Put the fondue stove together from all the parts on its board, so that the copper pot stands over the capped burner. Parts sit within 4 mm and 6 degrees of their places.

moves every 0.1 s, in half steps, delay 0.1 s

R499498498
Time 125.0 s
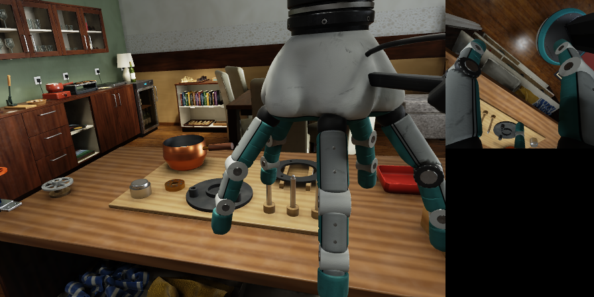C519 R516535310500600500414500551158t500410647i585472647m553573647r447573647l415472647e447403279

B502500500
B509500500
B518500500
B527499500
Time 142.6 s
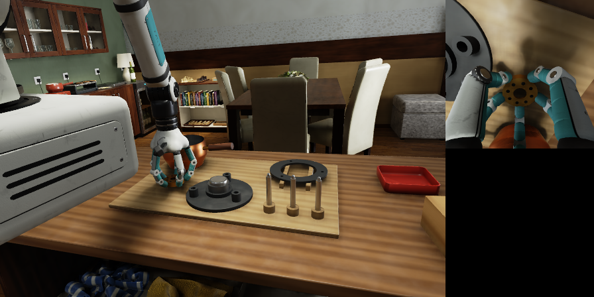C519 R455584448500600500448500586051t500466646i533489646m520528646r480527646l469489646e448439387

R522438487
R542458477
R565480465
R581494457
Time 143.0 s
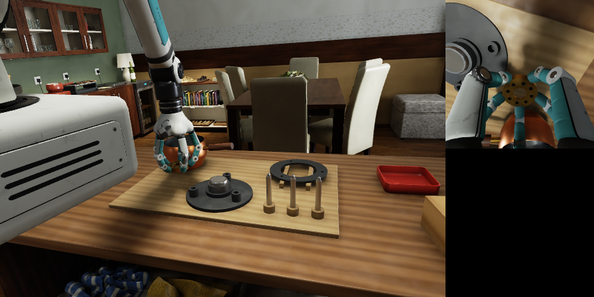C519 R463574444500600500448500586051t500466646i533489646m520528646r480527646l469489646e452431381

R592500451
R590502452
R577502457
R559502466
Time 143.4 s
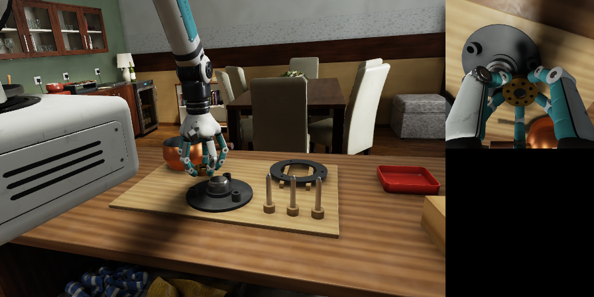C519 R482575434499600500448499586051t500466646i533489646m520528646r480527646l469489646e462430377

R538506478
R521508487
R510506493
R503500496
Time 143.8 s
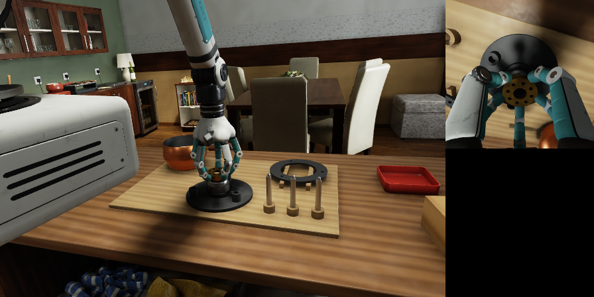C519 R488577431500600500448500586051t500466646i533489646m520528646r480527646l469489646e466431377

hold
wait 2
R502500499
R502502499
R501504497
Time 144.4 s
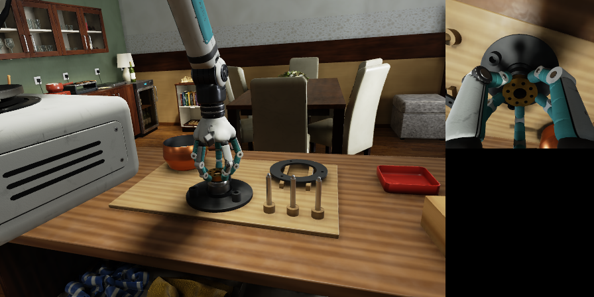C519 R488577432500600500448500586051t500466646i533489646m520528646r480527646l469489646e466431377

R501506497
R501508497
R501508497
R499508498
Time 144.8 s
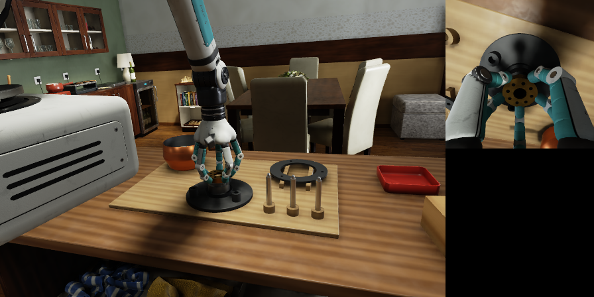C519 R488579432500600500448500586051t500466646i533489646m520528646r480527646l469489646e466432378

R499508498
R501506497
R501506497
hold
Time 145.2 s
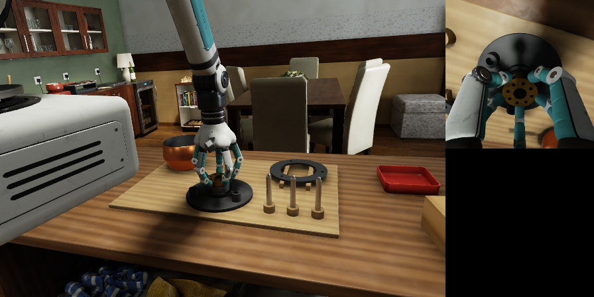C519 R488581432500600500448500586051t500466646i533489646m520528646r480527646l469489646e466434379

hold
Rt500510496i487506495m492488495r508489495l513504495
Rt500503499i495502499m497496499r503496499l505502499
Rt500499500i501500500m500501500r500501500l499500500
hold
Rt500499500m501500500r500500499
Ri501500500m501500500r500500499l499500500
R501500497t500497500i503499500m502502500r498502500l498499500
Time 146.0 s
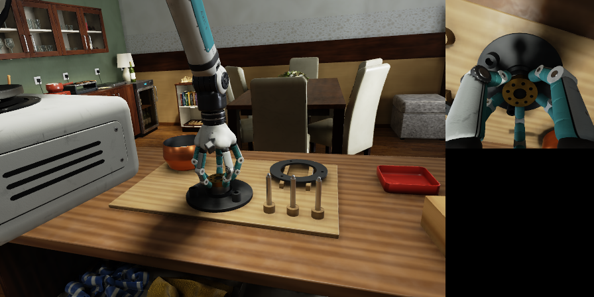C519 R488581432500600500448500586056t500464647i535489646m521529647r479529646l466489646e466434379

Rt500496500i504499500m502503500r497503501l496499500
Ri503499500r498503501l497499500
Ri501500500r499502500
R501494497m501501500r499502500l498499500
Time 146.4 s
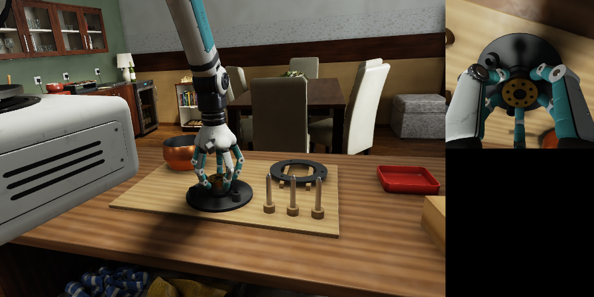C519 R488581432500600500448500586063t500460647i538488647m523532647r477531647l463488647e466434379

R501480497t500496500i503499500m502503500r497504500l495499500
R500462496m502503500l496499500
R500436496
R503420496
